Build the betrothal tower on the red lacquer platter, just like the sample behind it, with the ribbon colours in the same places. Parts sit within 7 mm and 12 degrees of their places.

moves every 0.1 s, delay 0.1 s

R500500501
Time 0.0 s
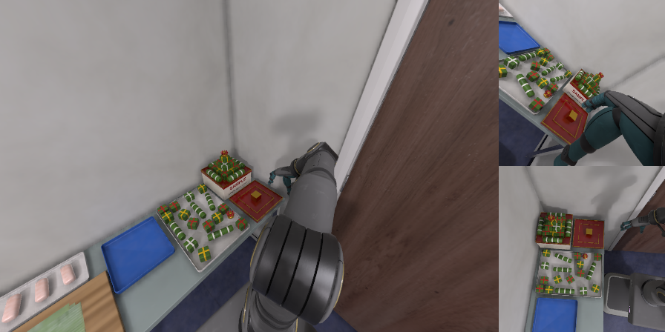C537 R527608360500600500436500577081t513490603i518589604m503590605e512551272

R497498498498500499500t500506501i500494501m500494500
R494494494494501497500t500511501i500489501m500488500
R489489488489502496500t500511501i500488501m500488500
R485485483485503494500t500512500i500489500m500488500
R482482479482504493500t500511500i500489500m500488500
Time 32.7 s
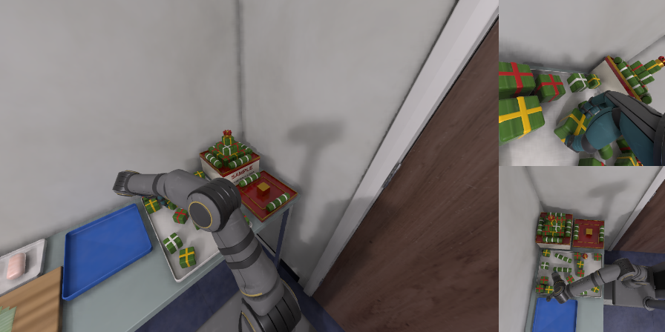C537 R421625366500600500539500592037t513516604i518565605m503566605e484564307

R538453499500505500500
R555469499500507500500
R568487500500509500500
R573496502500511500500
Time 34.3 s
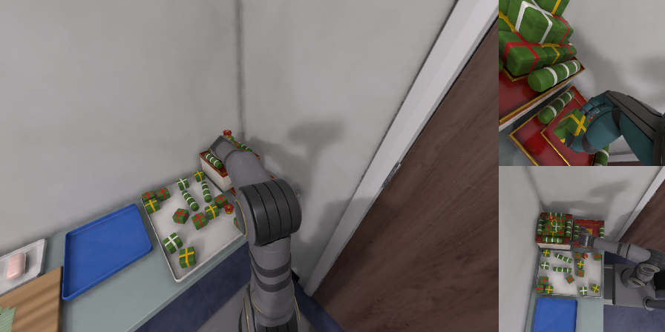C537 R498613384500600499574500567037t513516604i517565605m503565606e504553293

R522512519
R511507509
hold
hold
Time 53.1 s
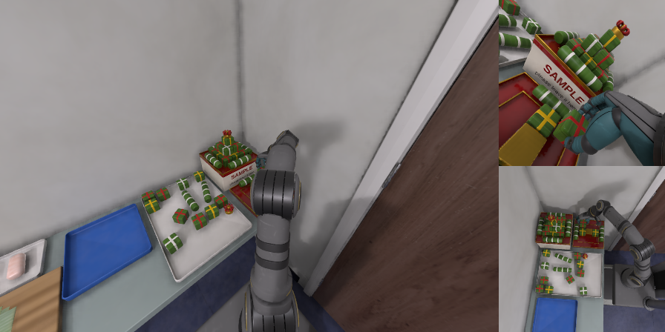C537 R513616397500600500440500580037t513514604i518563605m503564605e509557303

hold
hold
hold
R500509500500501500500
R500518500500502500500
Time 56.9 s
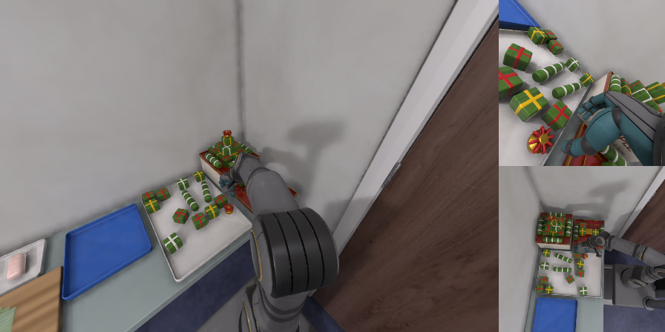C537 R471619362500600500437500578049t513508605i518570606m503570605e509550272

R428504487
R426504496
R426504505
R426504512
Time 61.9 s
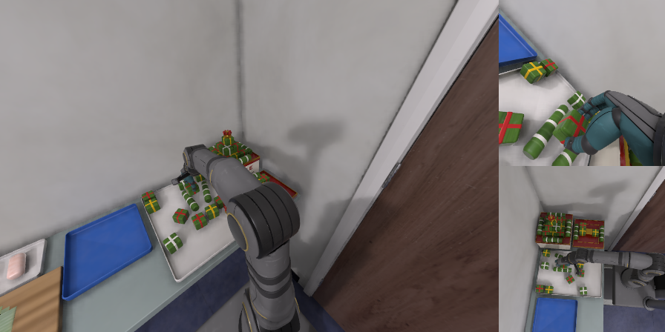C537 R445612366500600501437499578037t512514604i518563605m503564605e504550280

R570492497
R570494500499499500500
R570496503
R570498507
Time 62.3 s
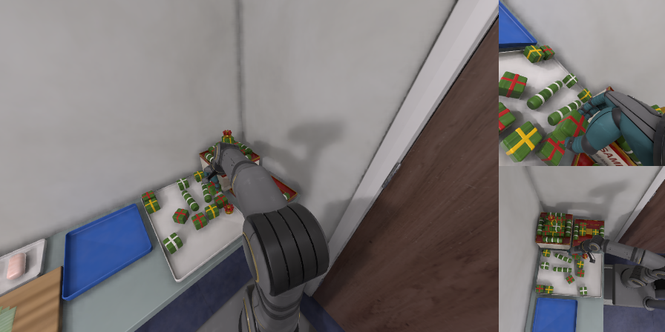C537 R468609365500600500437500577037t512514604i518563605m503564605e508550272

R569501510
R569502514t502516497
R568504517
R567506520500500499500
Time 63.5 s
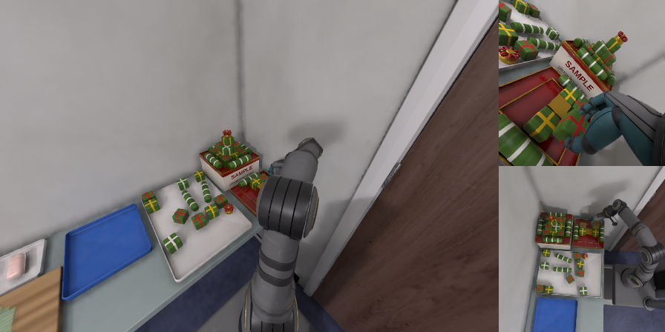C537 R529617384500600500436500576037t513514604i518563605m503564605e514555297

R501501501
hold
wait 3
R498500501
hold
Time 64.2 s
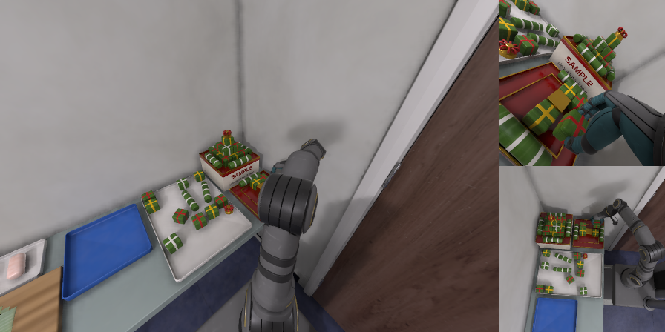C537 R529616380500600500436500577037t513514604i518563605m503564605e513553294

hold
hold
hold
R500509500
R500518499500501499500
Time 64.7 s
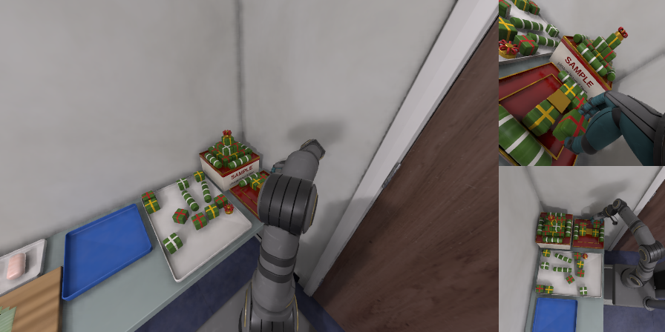C537 R529617380500600500436500577037t513514604i518563605m503564605e513553294

R500525499
R499525499
R499521499500501500500
R499516499
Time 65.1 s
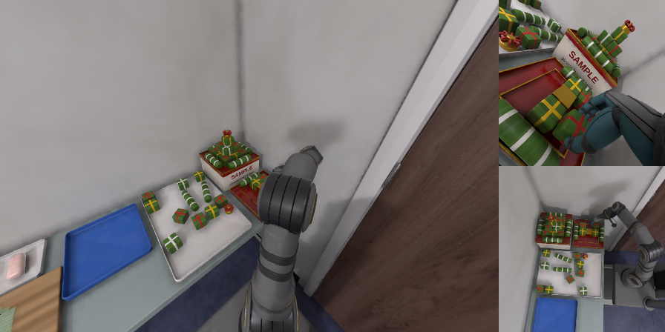C537 R529623380501600500437500577037t513514604i518563605m503564605e513554295

R499510500
hold
hold
hold
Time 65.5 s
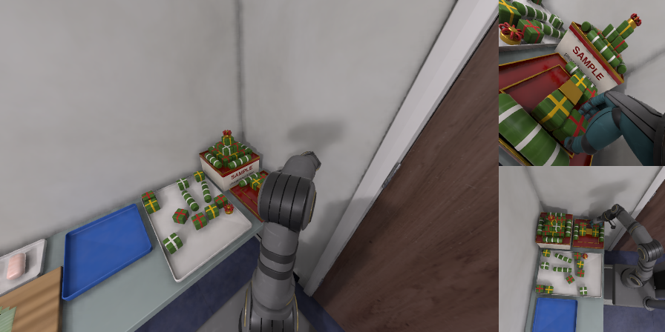C537 R529628379500600500437500578037t513514604i518563605m503564605e513554296

hold
Rt501508499i499494499m500498499
Rt499500500i500499500m500499500
Rt500499500i500501500m500501500
Rt500499500i500502500m500502500
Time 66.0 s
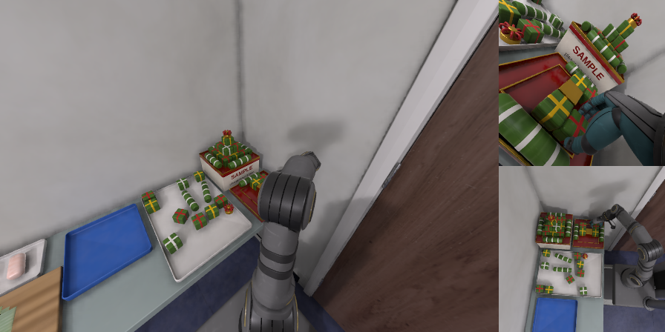C537 R529628379500600500437500578038t513513604i518563605m503564605e513554296

Rt500499500i500502500m500503500
Rt500498500i500503500m500503500
Rt500496500i500506500m500504500
Ri500505500
Rt500499500i500503500
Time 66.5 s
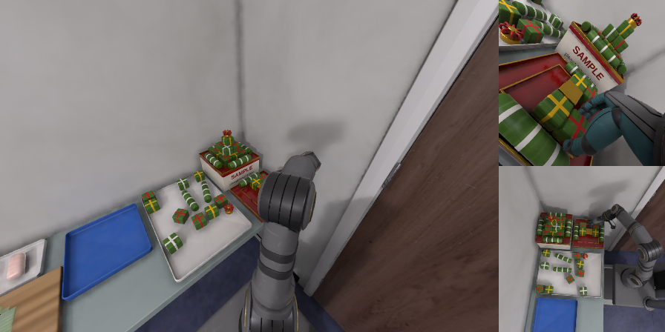C537 R529628379500600500437500578046t512509605i518567606m503568605e513554296

hold
R499493500t501500500
R497480500
R485472498
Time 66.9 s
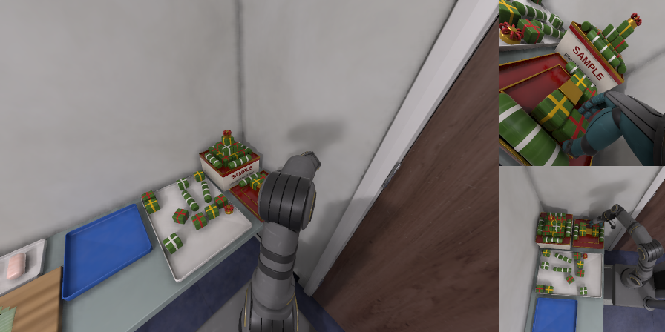C537 R528627379500600500437500578049t513509604i518570606m503570605e513554295

R465473496
R447481492
R436490488500501500500
R431496485
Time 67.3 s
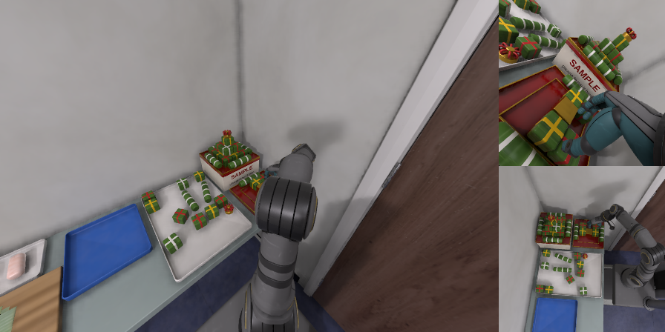C537 R518620382501600500437500577049t513509604i518570606m503570605e512553291

R431500481
R432501478500501500500
R433502475
R434503471500501501500
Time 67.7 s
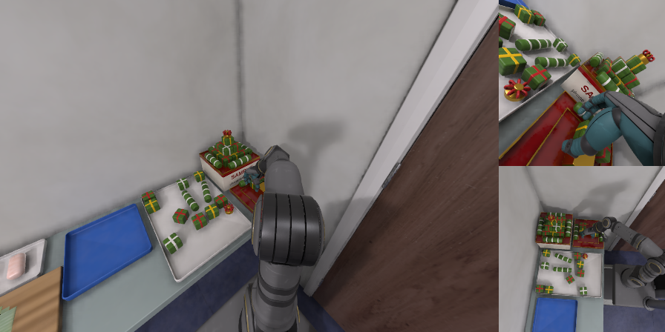C537 R494618372501600500439500579049t513509604i518570606m503570605e509550277

R436504468500501501500
R438504464
R440504461e498501475
R443505458500501500500
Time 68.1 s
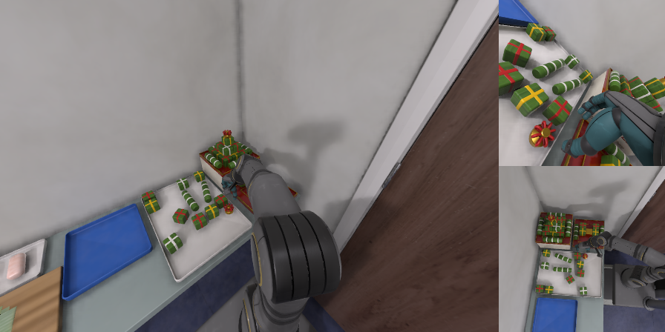C537 R476620363500600500439500580049t513509604i518570606m503570605e509550270

R445506455
R451506457
R459505462
R471504473
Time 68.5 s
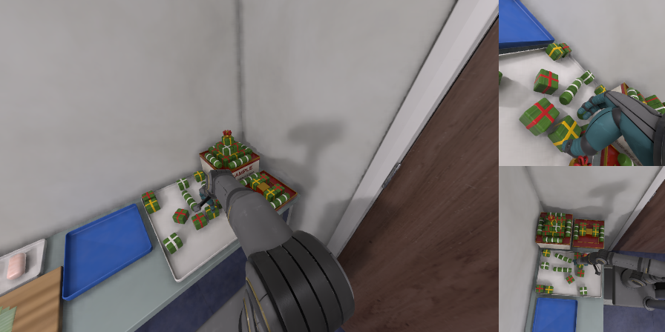C537 R455622347501600501440500580049t513509604i518570606m503570605e508551261

R484502485
R493501494
hold
hold
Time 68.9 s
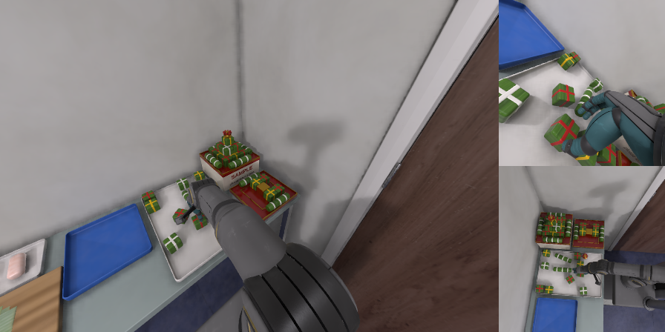C537 R450622341500600501440500580049t513509604i518570606m503570605e508551259

hold
hold
hold
R501500501
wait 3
R500508501t500498500i500502500m500502500
R500515501
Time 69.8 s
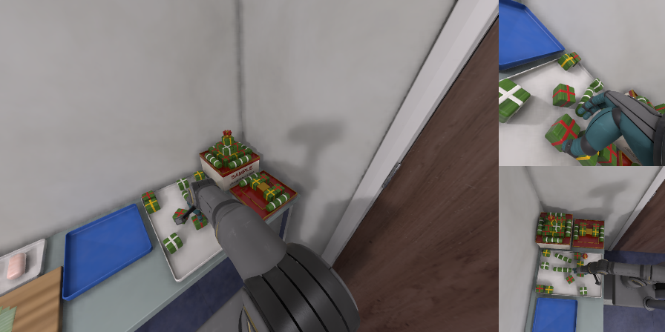C537 R450622341500600500440500580049t513509605i518570606m503570605e508551259

R500520501m500502500
R500519501
R500514501
hold
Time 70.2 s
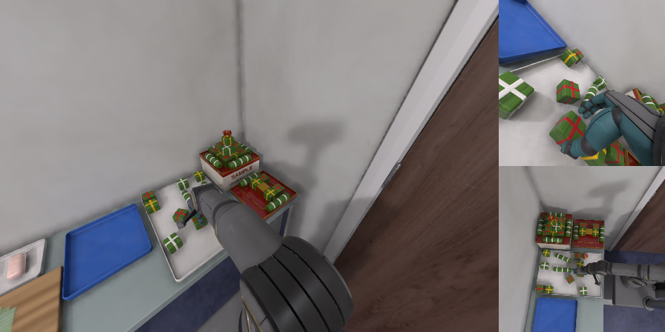C537 R450628341500600500440500580052t513507604i518572606m503572605e507551262

hold
hold
hold
Rt500505500i500495500m500495500
Ri500490500
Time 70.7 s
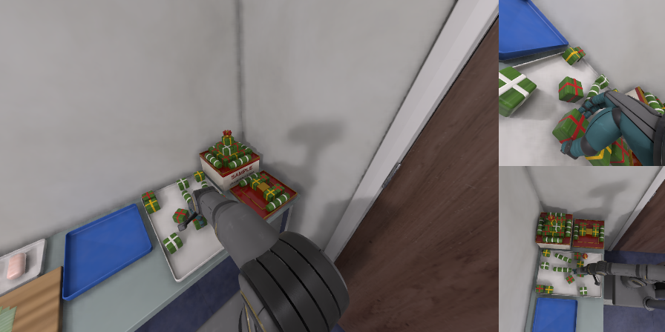C537 R450630341500600500440500580052t513507604i518572606m503572605e507550263

Rt500505500i500494500m500495500
Rt500504500i500495500m500495500
Rt500499500i500499500m500495500
Rt500503500i500496500m500499500
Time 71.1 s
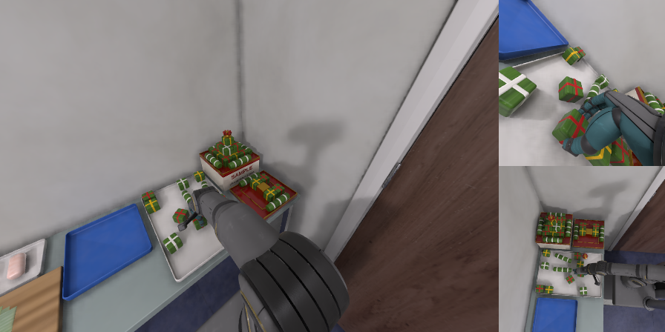C537 R450630341500600500440500580042t513511605i518565606m503565605e507550263

Rt500510499i499493499m500499500
Rt501517497i499490498m500498499
R500493500t501517497i499490498m500497499
R500480500t501518497i500487498m500494499
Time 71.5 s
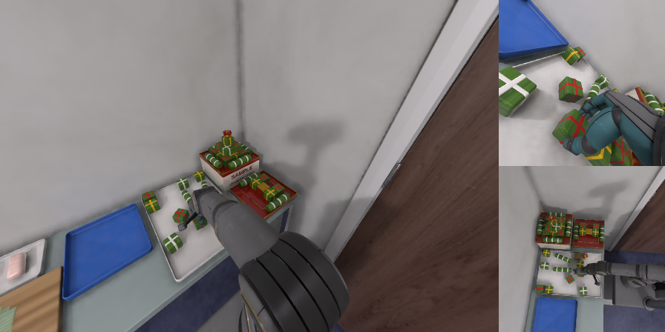C537 R450629341500600500440500580038t513514604i517564605m503565605e507550262

R501462501t501516497i500487497
R501445502
R508440508
R520444519
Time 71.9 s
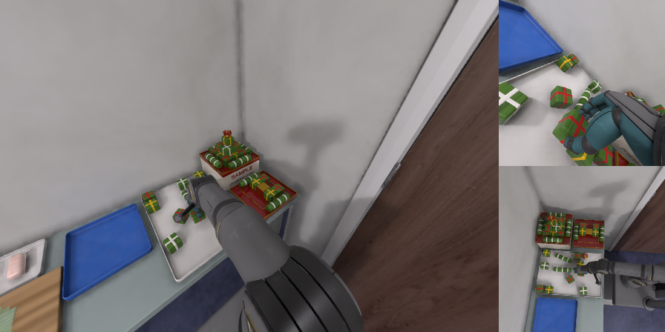C537 R450614342500600500440500580037t513514604i518563605m503563605e509551257

R533462530
R543483540499499500500
R548502545499498500500
R551512547500498500500
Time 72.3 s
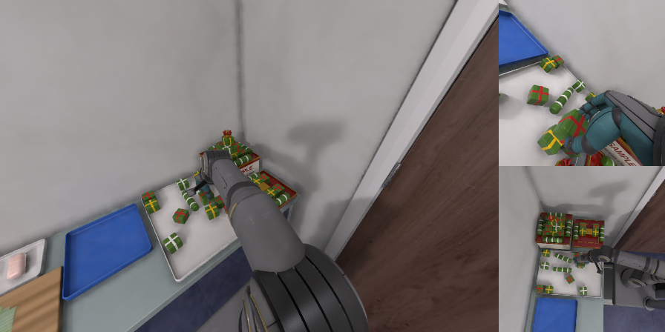C537 R463606353500600500439500579037t513514604i518562605m503563605e510551262

R552517547500498500500
R552518547501498500500
R552518548
R551518548501498500500
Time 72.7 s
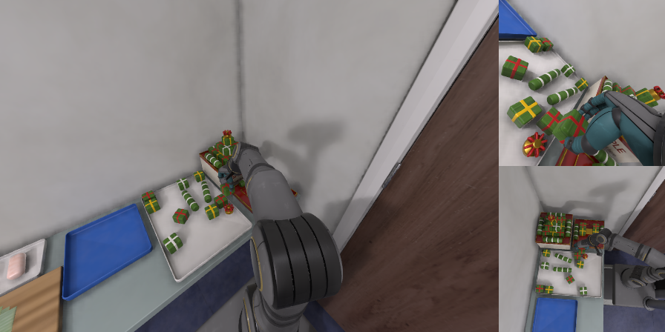C537 R478610366500600499437500578037t513514604i518562605m503563605e509550270

R548516544
R541514537
R530510527
hold
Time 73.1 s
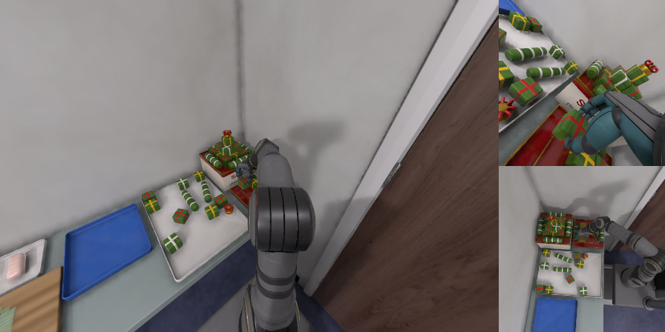C537 R494616381500600500436500577037t513514604i518562605m503563605e508551287

hold
R501500502500499499500
hold
hold
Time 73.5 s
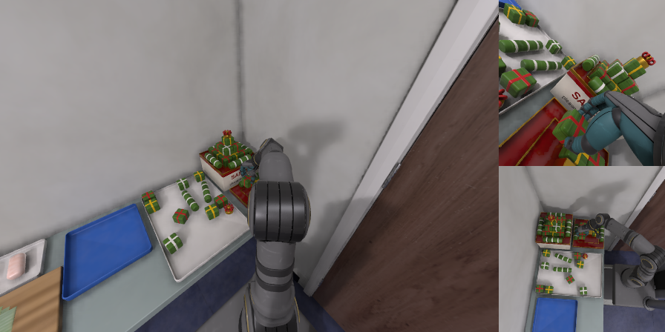C537 R496617383500600500436500577037t513514604i518562605m503563605e508552289

R500500500500500500500
R500501500
R499509499501501499500
R499517499
R499523499501501498500
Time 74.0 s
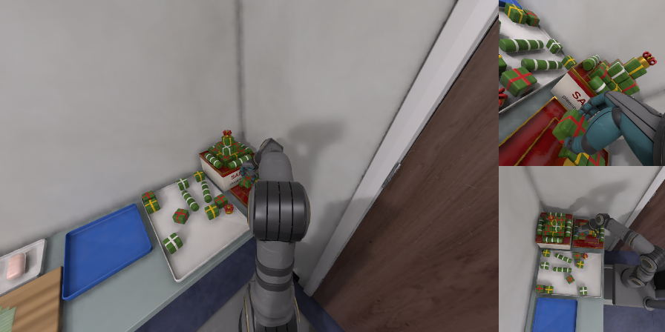C537 R496618382501600500436500577037t513514604i518562605m503563605e508552289

R500525500
R501521501
R501517501
R501510501
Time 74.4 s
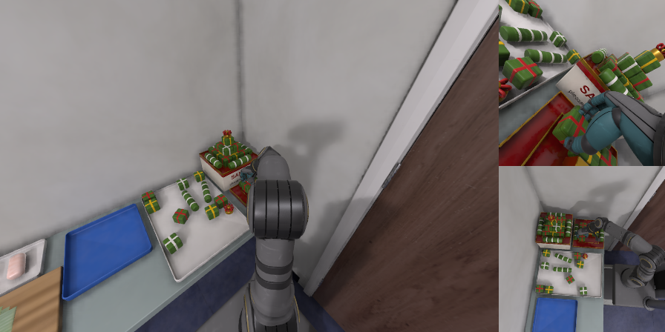C537 R496625382502600501437500577037t513514604i518562605m503563605e507552290

hold
Rt502517497i499489498m500495498
hold
hold
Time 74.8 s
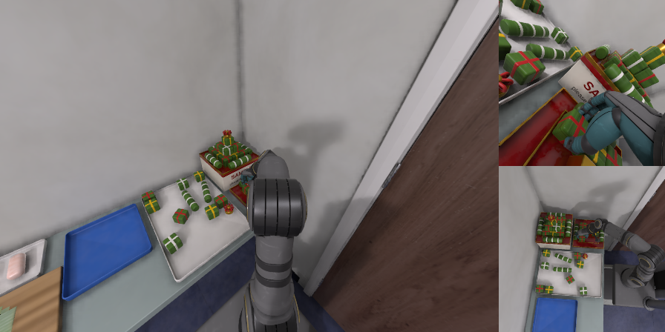C537 R496628383502600501437501577037t513514604i518562605m503563605e507552291

Rt501508499i500494499m500498500
Rt499500500i501500500m500500501
Rt499499500i500501500m500501500
Rt500499500i500501500m500502500
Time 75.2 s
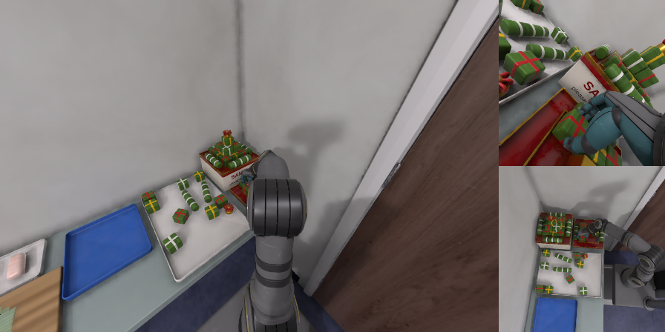C537 R496628383502600501437500577039t513512604i518564605m503564605e507552291

Rt500499500i500502500m500502500
Rt500498500i500502500m500503500
Rt500496500i500506500m500504500
Rt500497500i500505500
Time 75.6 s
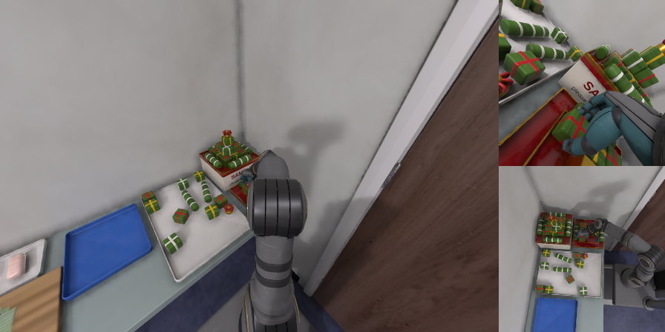C537 R496628383502600501437500577044t513510604i518566605m503567605e507552291

Rt500499500i500503500
hold
R498494499
R496484497500499500500
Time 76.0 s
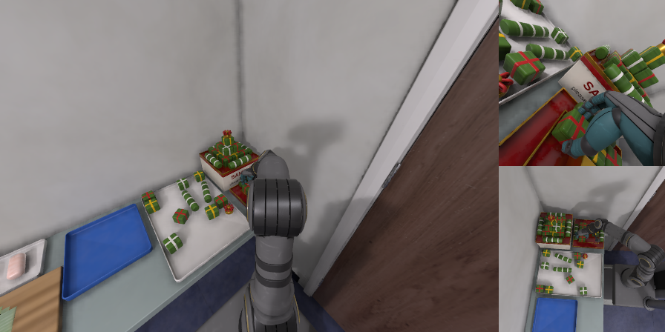C537 R496627382502600501437500577049t513508604i518570605m503569605e507552291

R486479488500495500500
R472483476500490501500
R458491465499486501500
R450496460499484501500
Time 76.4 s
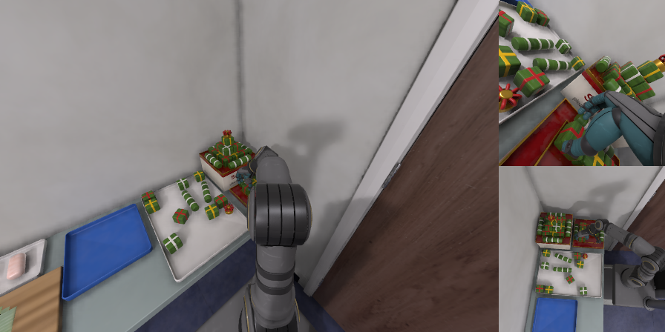C537 R489622376501600501430500572049t513508604i518570605m503569605e507551284

R446499460499483500500
R445501462499483500500
R444501465499482500500
R442501467499482501500
